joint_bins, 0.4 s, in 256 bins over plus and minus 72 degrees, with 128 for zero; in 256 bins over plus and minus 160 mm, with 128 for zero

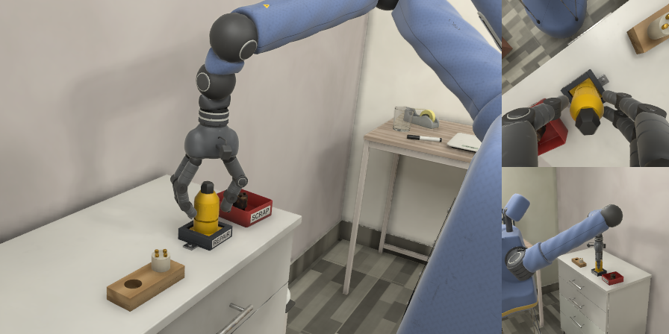R joints 123 22 -111 115 -70 24 119, 657 -6 80, 2 1 -100, 45 89 2, 56, tips 0 -40 177, 15 39 178, -15 39 178. Torso joints 460. Base. Camera -102 736 553, 62 -71 -34, -74 -67 7

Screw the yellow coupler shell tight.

132 127 122 127 134 131 56 95 128 128 128 128 128 128 128 128 128 128 128 128 128
